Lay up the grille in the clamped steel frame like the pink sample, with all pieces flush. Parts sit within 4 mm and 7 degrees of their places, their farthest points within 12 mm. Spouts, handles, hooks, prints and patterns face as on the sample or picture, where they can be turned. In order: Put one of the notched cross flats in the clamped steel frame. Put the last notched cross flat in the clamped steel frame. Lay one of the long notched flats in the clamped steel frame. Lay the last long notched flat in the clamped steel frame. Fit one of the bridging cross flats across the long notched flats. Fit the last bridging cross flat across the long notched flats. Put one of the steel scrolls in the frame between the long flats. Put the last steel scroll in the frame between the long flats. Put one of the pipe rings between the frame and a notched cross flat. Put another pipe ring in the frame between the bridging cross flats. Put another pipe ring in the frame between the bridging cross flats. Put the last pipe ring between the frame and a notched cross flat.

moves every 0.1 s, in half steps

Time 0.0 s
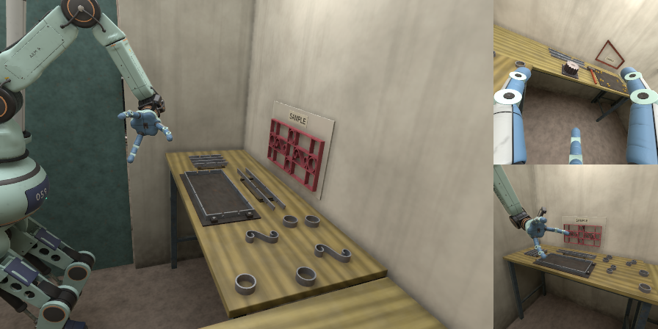C520 R423562458515522404401506486142t500418647i571541647m429541647e370475495

hold
hold
R500498500e495502498
Re491506496
Re487508493
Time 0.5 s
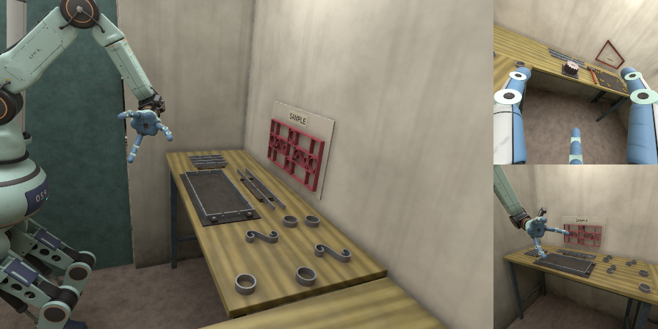C520 R423562458515522404401506486142t500418647i571541647m429541647e370476494

Re485510492
Re482514492
R500498500e479516491
Re478518489
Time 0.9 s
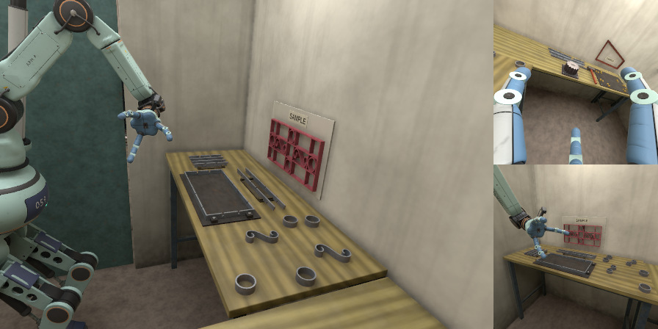C520 R423562458515523404401506486142t500418647i571541647m429541647e366479493

Re478520489
Re478522489
Re478522489
Re478522489
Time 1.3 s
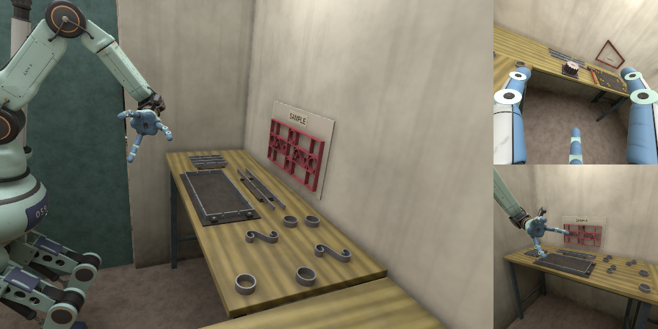C520 R423562458515523404401506486142t500418647i571541647m429541647e361483490

Re480524488
Re480524488
Re483522489
Re485520490
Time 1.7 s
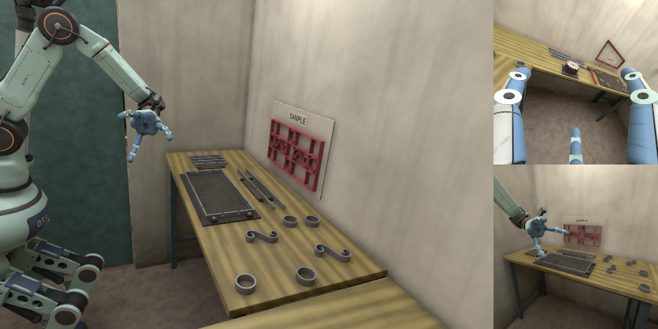C520 R423561458515523404401506486142t500418647i571541647m429541647e357488488

R499502498e487518493
Re490516494
R500502500
Re497508499
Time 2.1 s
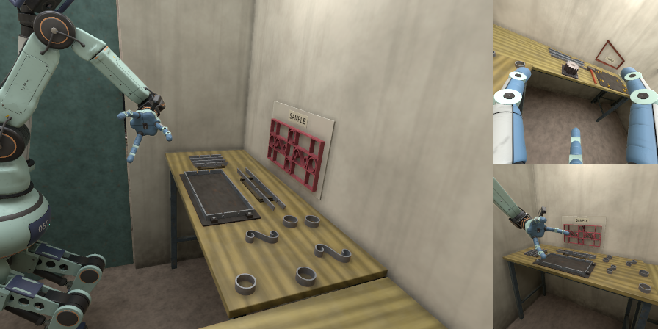C520 R423562458515522404401506486142t500418647i571541647m429541647e355491486

hold
hold
hold
hold
B501500500
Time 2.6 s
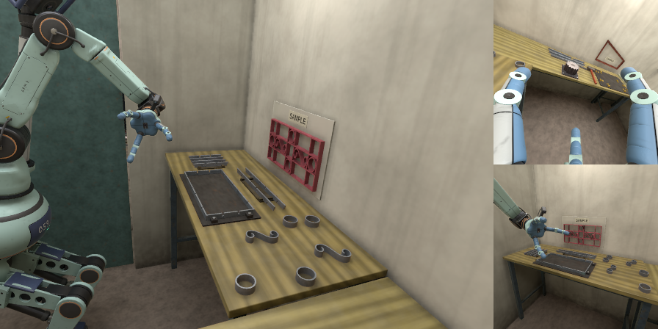C520 R423562458515522404401506486142t500418647i571541647m429541647e354492486

B506497500
B515493500
B525489500
B534485500
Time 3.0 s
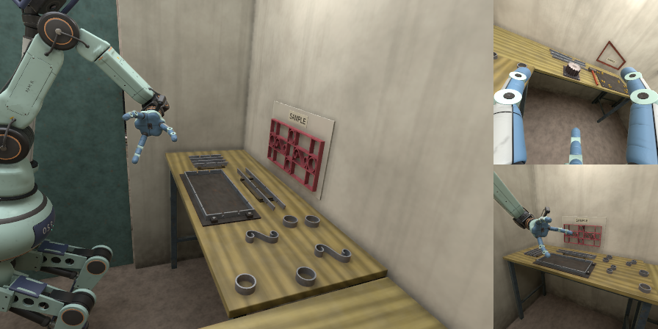C520 R429562456515522404401506486142t500418647i571541647m429541647e360492484

B542481500
B548478500
B553476500
B558474500
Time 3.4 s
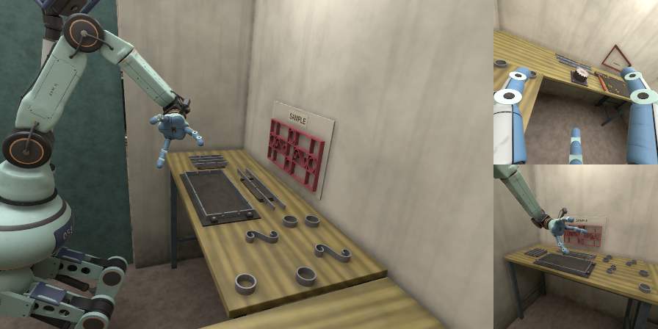C520 R450562450515522404401506486142t500418647i571541647m429541647e382492478

B560473500
B562472500
B562472500
B560473500
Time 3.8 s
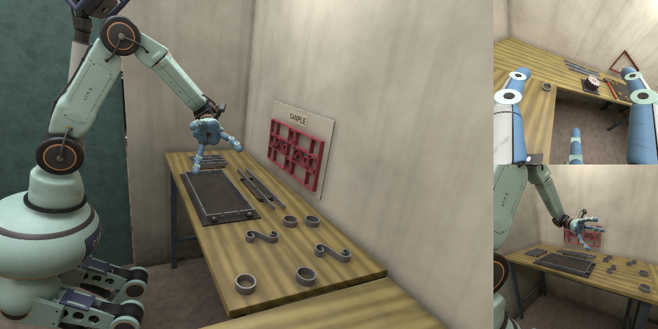C520 R479562443515522404401506486142t500418647i571541647m429541647e410492471

B556474500
B551476500
B546479500
B539483500
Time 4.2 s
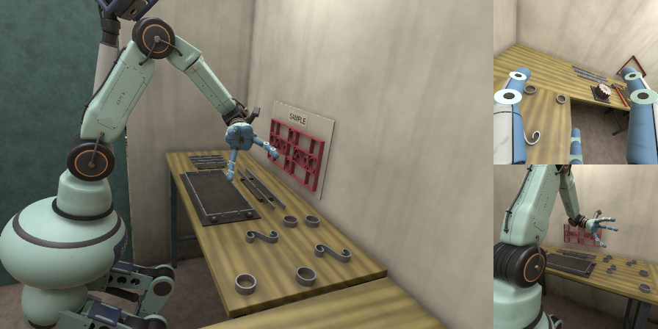C520 R503562436515522404401506486142t500418647i571541647m429541647e434492464

B530487500
B520491500
B511495500
hold
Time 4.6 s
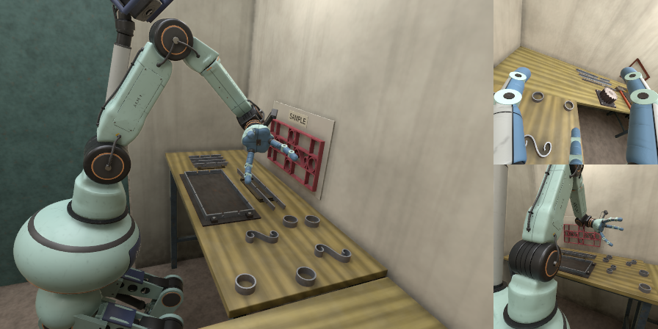C520 R513562433515522404401506486142t500418647i571541647m429541647e445492461

hold
hold
hold
hold
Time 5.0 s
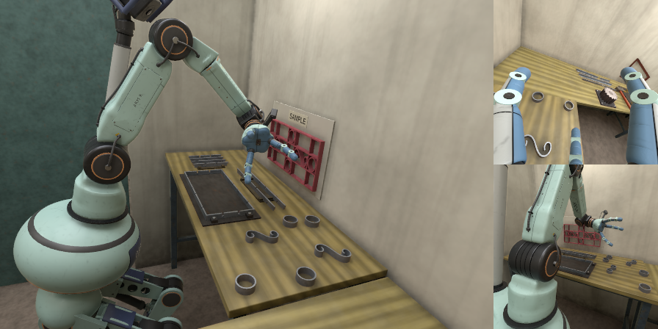C520 R513562433515522404401506486142t500418647i571541647m429541647e444492461

R504508512505498497500t500511500i491495500m509495500
R507518526511496494500t500512500i490494500m510494500
R513528541516494491500t500511500i490495500m510495500
R514534551521494489500t500507499i491495499m509495499
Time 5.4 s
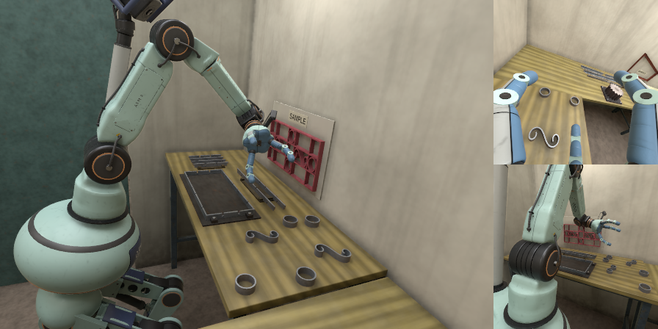C520 R514565438518528406402511484125t500430647i561535647m439535647e445492463

R515540562525492487500t500506500i491495500m509495500
R513544570528492485500t500505500i491494500m509494500
R511544576530494484500t500506500i490494500m510494500
R511542578531494486500t500507500i490494500m510494500
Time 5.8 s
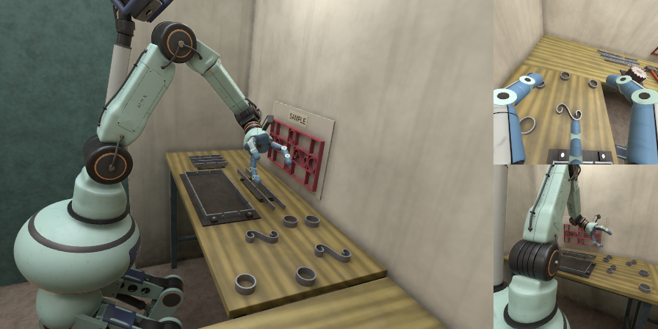C520 R517575453527543414405525483104t500437647i550529647m450529647e446493466

R508542582529496487500t500508500i490494500m510495500
R503540582530496488500t500508500i490494500m510494500
R502536583530498488500t500508500i490494500m510494500
R497534583530498488500t500508500i489494500m510494500
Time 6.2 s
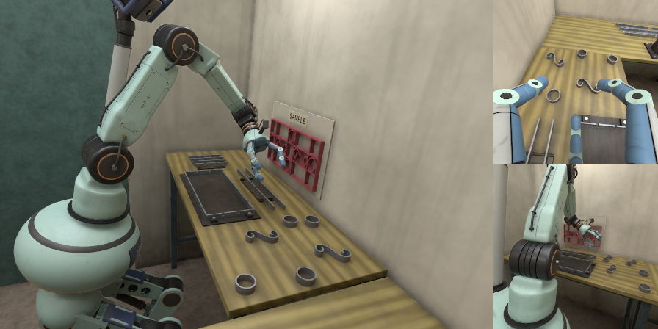C520 R519584471534558426408537487079t500446647i539522647m461522647e446495471

R496534586531500490500t500508500i489494500m511494500
R494532585530500493500t500511500i489494500m511494500
R490528587530502493500t500512500i489494500m511494500
R488526586530502493500t500512500i489494500m511494500
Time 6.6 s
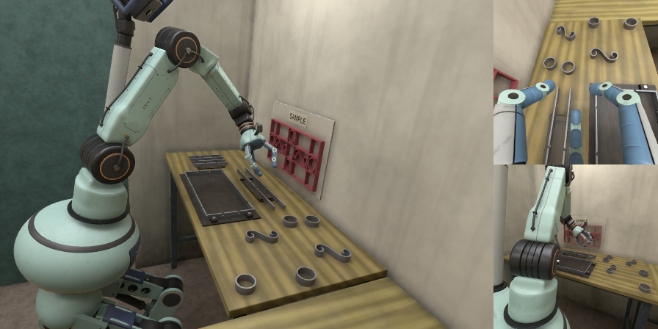C520 R517591491538571440411545497052t500458647i526515647m473515647e446496475

R486526587530504493500t500512500i495497500m505497500
R484524588528504494500t500513500i495497500m505497500
R480520586528504496500t500513500
R477520588529506495500t500503499i494496498m506496498
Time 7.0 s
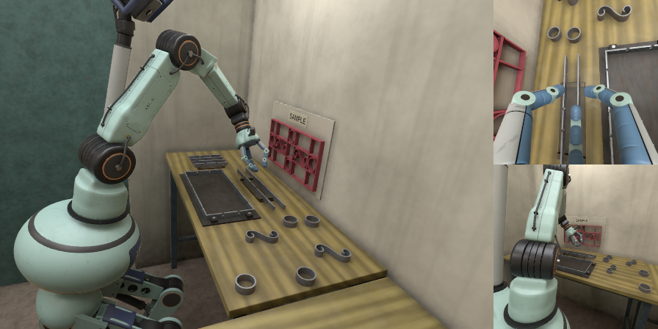C520 R513597511539580455413548510032t500474647i519511647m480512647e446498480

R476518586529506498500t500509496i485491493m515491493
R473516585529506498500t500504499i496498498m504497498
R471514586527508499500t500510497i493496496m508496496
R469512585528510501500t500499502i508505503m492505503
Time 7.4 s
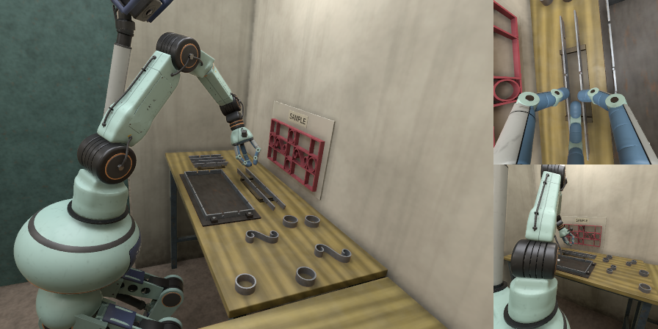C520 R507601530539587469415547524013t500481645i511506643m489506643e445500485

R467512586528510501500
R464512585526510502500
R461510584524510503500i504502502
R459508584525512505500
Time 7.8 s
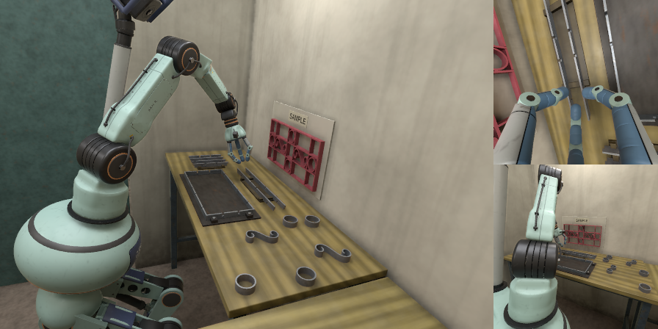C520 R499603549536592484417539539025t500479646i517510646m482510646e443502491

R460506581525512505500
R457506580523514506500m500500501
R452506580523514508500
R452506580523516508500
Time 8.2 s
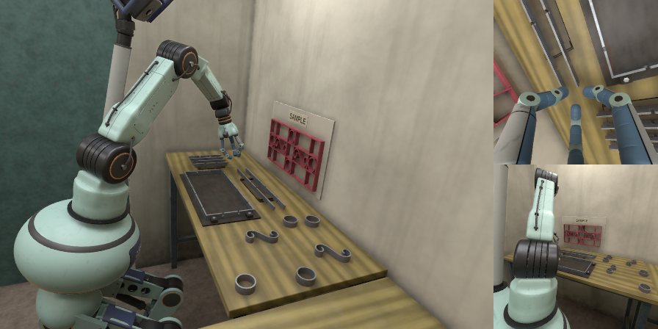C520 R490605567531595496421528554026t500479646i518511647m482511647e441505497

R451506578523516508500
R448504576519516510500
R445504575518520513500
R445506575518522513500
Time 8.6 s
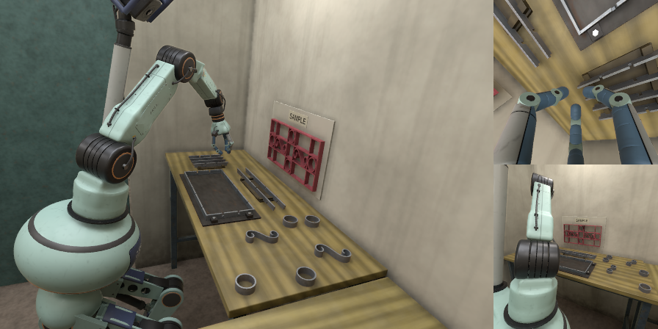C520 R478606584524597506428514568026t500479646i518511647m482511647e439509504

R443508572514522513500
R441510568512522514500
R439514565510524518500
R442516556505526518500
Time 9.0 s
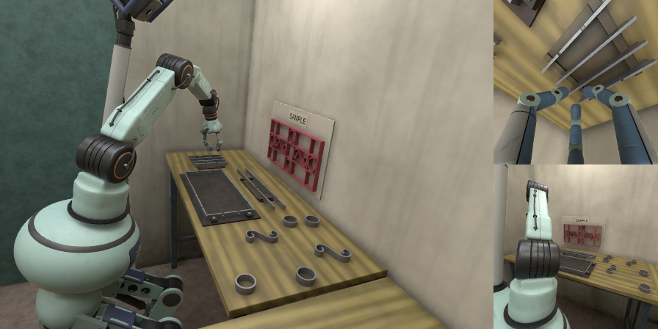C520 R465608599515598511440500580026t500479646i518511647m482511647e436516512

R447520545499526519500
R455520534493526517500
R466520521492522515500
R476520511491518512500
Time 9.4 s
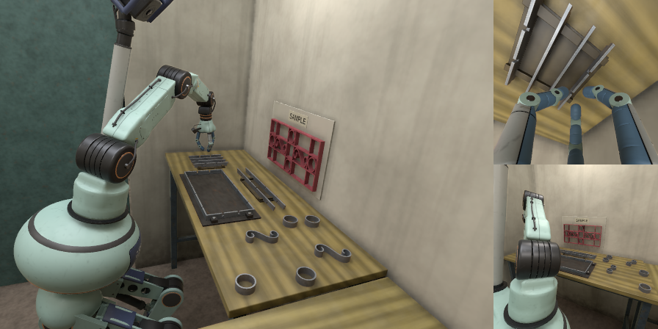C520 R454612606505600505457497590026t500479646i518511647m482511647e433526521

R485516501491514509500
R490512499492508507500
hold
R500502500498502501500
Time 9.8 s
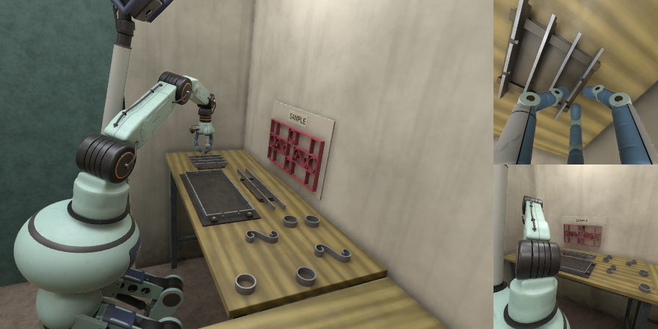C520 R452615606500600500463500593026t500479646i518511647m482511647e433530524

hold
hold
R504514503t500505500i495497500m505497500
R506528503
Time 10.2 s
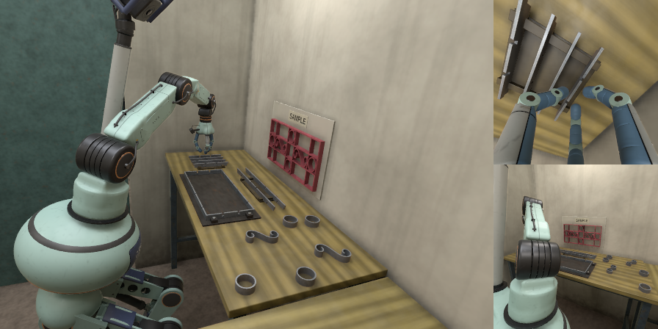C520 R452616606500600500464500593025t500480647i518510647m483510647e433531524

R505532504t500505500i495497500m505497500
R504526503t500505500i495497500m505497500
R501520502t500505500i495497500m505497500
R500514500t500505500i495497500m505497500
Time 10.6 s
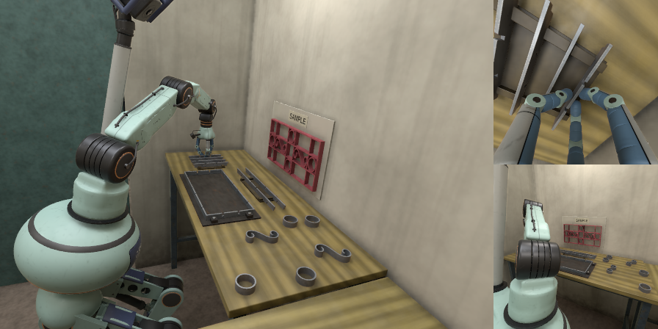C520 R453622607500600500464500593011t500487647i512507647m489507647e434534526

Rt500505500i495497499m506497499
Rt500499500i499499499m506497499
Rt500502499i498498499m502498499
Rt500511494i487491492m512491492
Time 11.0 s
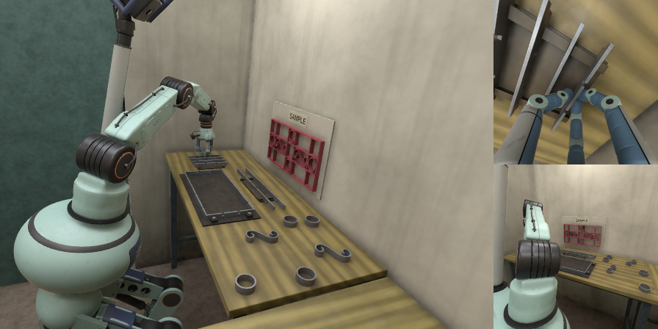C520 R453622607500600500464500593006t500487647i509506647m493505647e434535526

Rt500521488i476486483m521486483
Rt500526483i471483475m528482475
Ri473483476
Ri474483477
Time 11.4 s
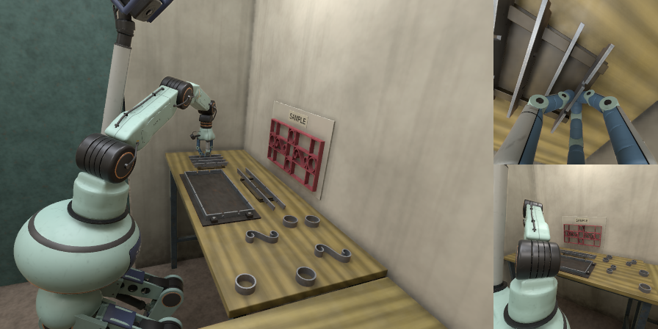C520 R453623607500600500464501593000t500490646i505504645m495504646e434535526

Ri473483476m527483475
Rt500524485
hold
R498498501
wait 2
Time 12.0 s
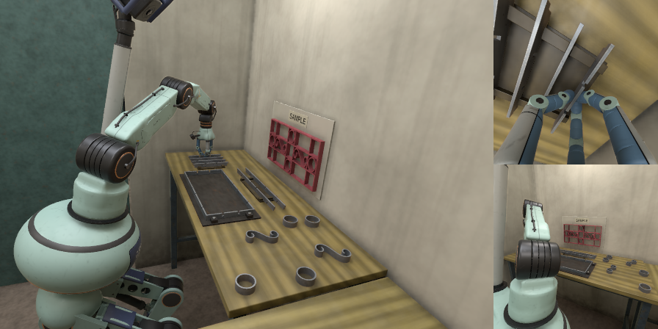C520 R453623607500600500464501593000t500490646i505504645m495504646e434535526

hold
R500496500
R500492500
R500480500
R501470497
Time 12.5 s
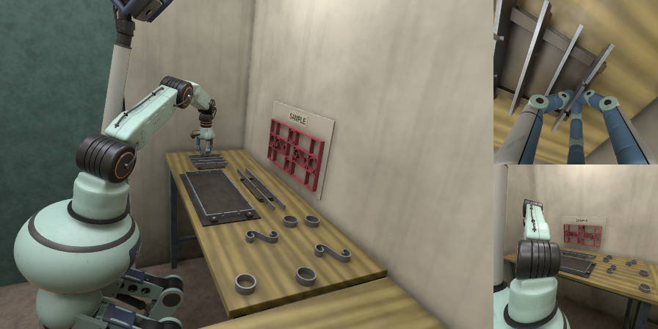C520 R453621607500600500464501593000t500490646i505504645m495504646e434534526

R502462483
R504462466
R509466441
R513472418
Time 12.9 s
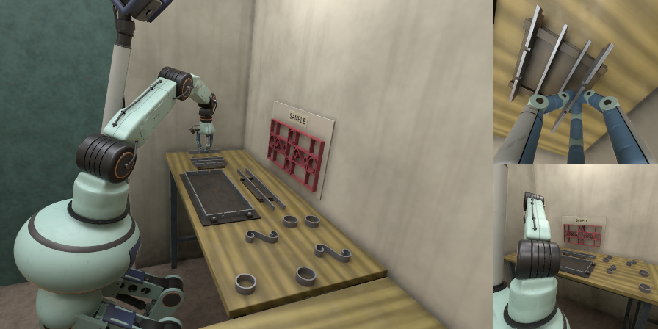C520 R454613600500600500464500593000t500490646i505504645m495504646e434524519

R514478404
R514486399
R514492399
R513494402
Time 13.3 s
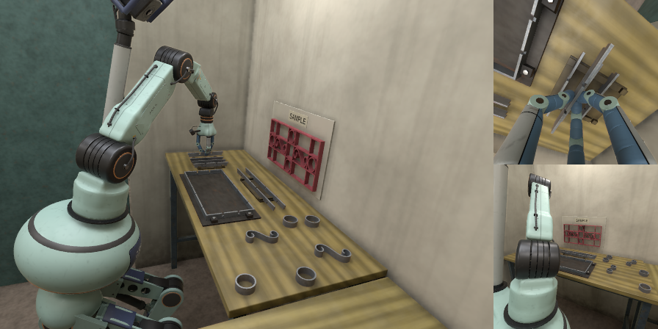C520 R457610579500600500464500593000t500490646i505504645m495504646e437508503

R514498399
R515502401
R515506401
R516508403
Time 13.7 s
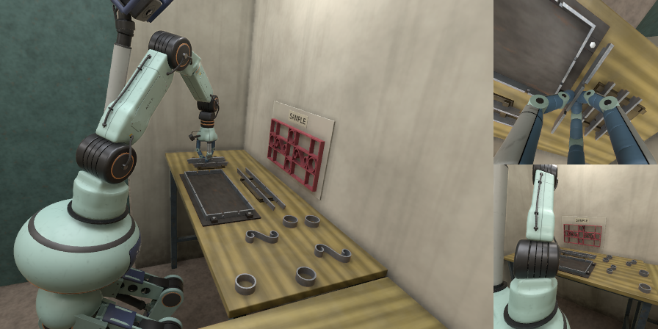C520 R460610557500600500464500593000t500490646i505504645m495504646e437498489

R513512411
R510516426
R506520451
R504518473
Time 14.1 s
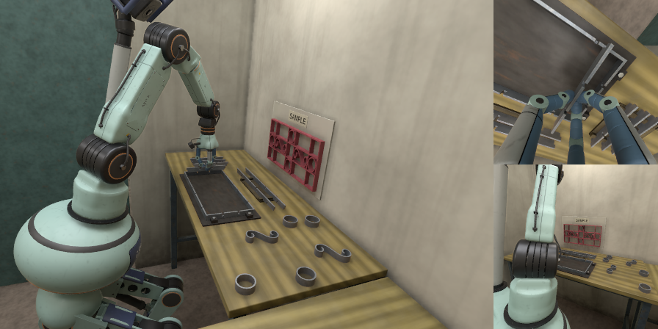C520 R462614541500600500464500593000t500490646i505504645m495504646e438494480

R502510487498500501500
hold
R500500500
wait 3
R501500502
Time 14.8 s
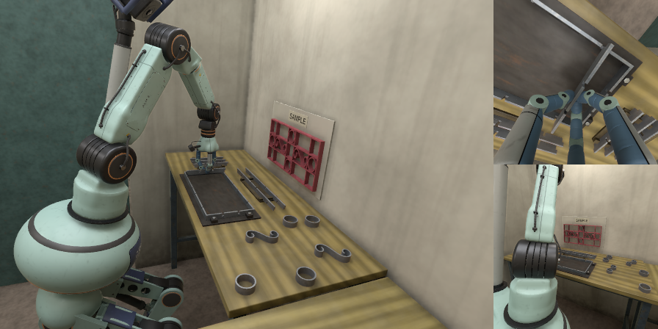C520 R463615540500600499464500593000t500490646i505504645m495504646e438494480

R504502503498500501500
R503506501
R500508500
R499506498
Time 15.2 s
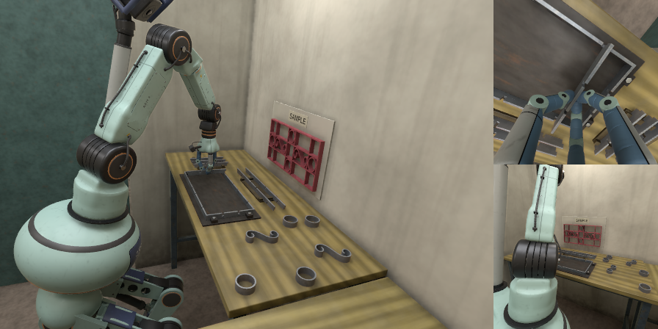C520 R463617540499600499464501593000t500490646i505504645m495504646e439495481

R500506500
R500508500
R500510500
R500512500
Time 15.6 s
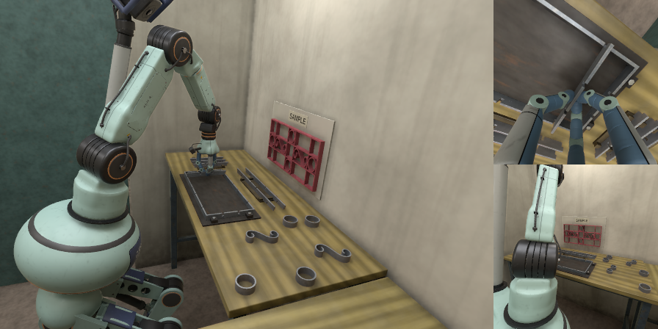C520 R463618540499600499464501593000t500490646i505504645m495504646e439496482

R500514500
R500514500
R500512500
R500510500
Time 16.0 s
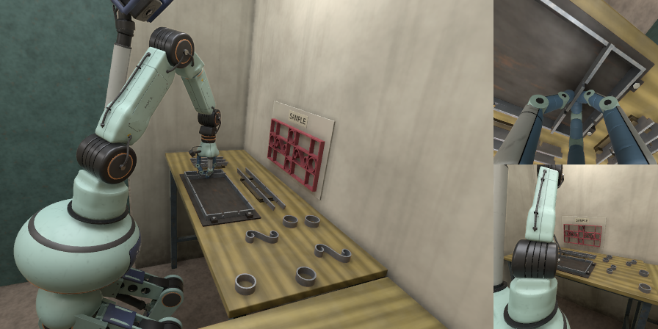C520 R463622540499600499464501593000t500490646i505504645m495504646e440497484

R500508500
hold
hold
Rt500519489i479487483m521486483
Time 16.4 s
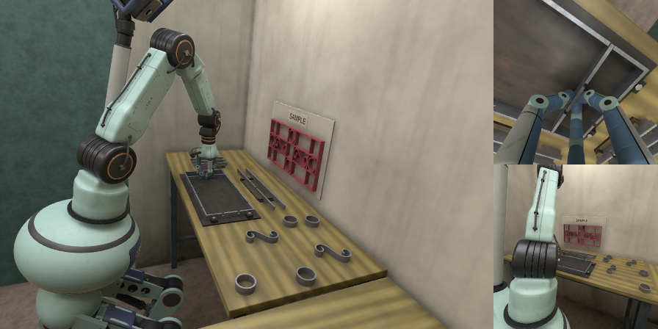C520 R463622540499600499464501593000t500490646i505504645m495504646e441497484

R500498500t500507497i492495495m508495495
Rt500499500i501500500m499500500
R500498500t500497500i503502500m497501500
R500494500t500495500i504502500m496502500
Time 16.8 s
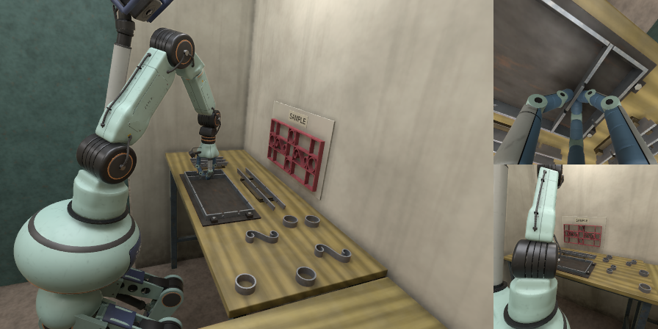C520 R463622540499600499464501593006t500487647i508506646m493506646e440497484

R500488500t500489499i510505500m490505500
R500480500m489505501
R501474502t500495500i508503501
R499468512504500498500t500500501
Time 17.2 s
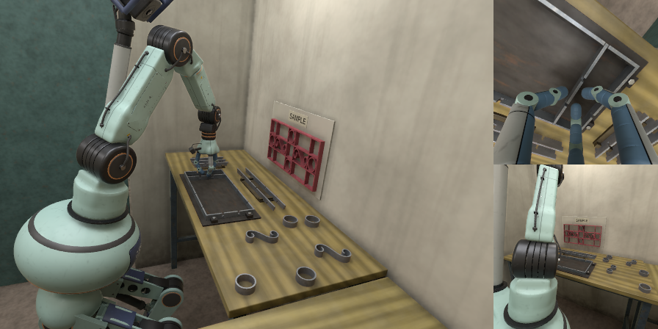C520 R463617540499600499464501593026t500478646i517510646m483510647e439496482

R499464523505500497500
R500468546509500495500t500501500
R500474568511500494500
R500482584509500495500
